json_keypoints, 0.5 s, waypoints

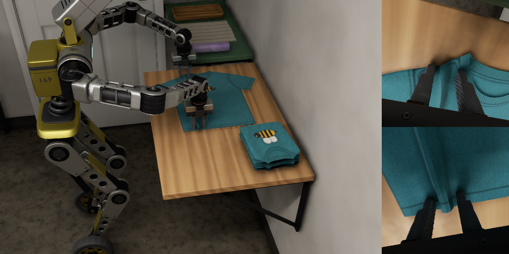R 511 -163 15, 1 0 -100, 100 0 1, 31. L 514 237 14, 1 0 -100, 100 0 1, 29. Base. Camera 241 -1584 1186, 13 76 -63, 99 -17 0
{"right": {"points": [510.0, -162.8, 134.6, 485.2, -162.6, 14.5, 536.0, -162.5, 14.7]}, "left": {"points": [512.5, 237.0, 134.3, 538.4, 237.3, 14.6, 489.0, 237.2, 14.1]}, "base": [0.0, 0.0, 0.000]}

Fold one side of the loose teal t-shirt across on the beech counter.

{"right": {"points": [510.4, -163.4, 130.7, 487.6, -163.4, 10.7, 532.6, -162.9, 10.6]}, "left": {"points": [513.8, 237.5, 131.7, 534.6, 237.7, 11.6, 492.5, 237.6, 11.7]}}
